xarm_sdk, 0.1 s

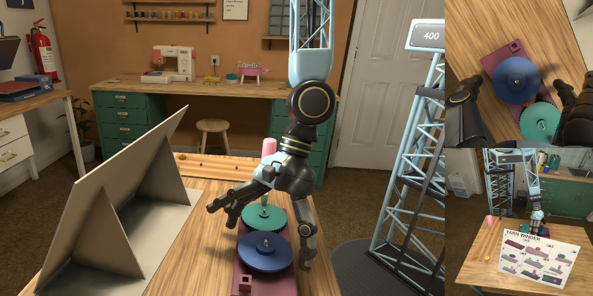R 722 31 72, 38 14 -92, 39 -92 2, 147, tips 0 -87 176, 30 125 157, 0 84 178, -30 120 161. Camera 1010 379 463, -43 -81 -40, -89 46 2
arm.set_servo_cartesian([721.9, 31.2, 71.8, 178.7, -23.6, 23.4])
arm.set_gripper_position(821)
arm.move_thumb(0.0, -86.8, 176.2)
arm.move_index(30.3, 124.6, 156.8)
arm.move_middle(0.0, 83.6, 178.2)
arm.move_ring(-30.3, 119.6, 161.4)

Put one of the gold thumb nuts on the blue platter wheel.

arm.set_servo_cartesian([720.0, -6.1, 95.6, 178.6, -22.9, 23.4])
arm.set_gripper_position(728)
arm.move_thumb(0.0, -76.8, 176.2)
arm.move_index(30.3, 124.8, 156.6)
arm.move_middle(0.0, 74.6, 178.2)
arm.move_ring(-30.3, 124.4, 156.4)
